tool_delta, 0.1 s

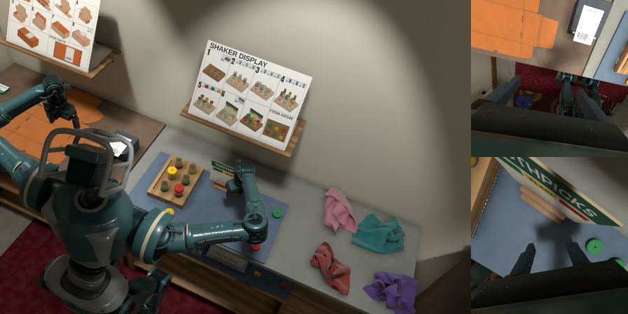R 181 1474 1015, -8 98 17, 91 1 41, 58. L -527 1264 1138, 0 100 0, 92 0 -39, 110. Base. Camera 1566, 9 77 63, 99 -12 0

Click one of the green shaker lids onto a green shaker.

R478548505499504508500 L500500500 B500500500
